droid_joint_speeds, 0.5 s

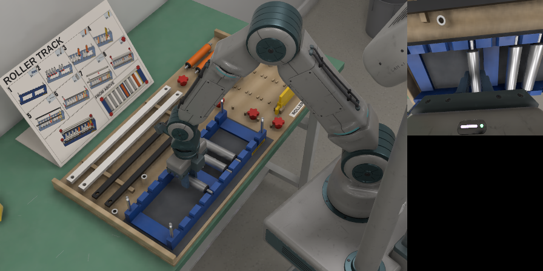R joints -35 31 0 121 -1 28 24, 410 241 879, 0 -1 -100, 19 -98 1, 24. Torso joints 538. Base. Camera -303 790 2088, 50 -42 -76, -68 -73 -4

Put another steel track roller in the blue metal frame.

[0.00, 0.04, 0.00, 0.00, 0.00, -0.03, 0.00, 1.00, 0.000, 0.000, 0.000, 0.000]
